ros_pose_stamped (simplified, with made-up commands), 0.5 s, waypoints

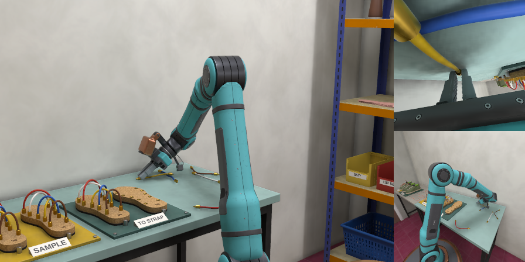R 719 -66 17, 18 77 -62, -98 22 0, 10. Camera -980 1003 627, 77 -61 -21, -62 -79 1
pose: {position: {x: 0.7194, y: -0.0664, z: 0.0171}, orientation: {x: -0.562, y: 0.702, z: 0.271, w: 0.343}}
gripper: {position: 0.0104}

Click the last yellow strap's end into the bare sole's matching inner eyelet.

pose: {position: {x: 0.7195, y: -0.0669, z: 0.0411}, orientation: {x: -0.563, y: 0.704, z: 0.270, w: 0.339}}
gripper: {position: 0.0003}
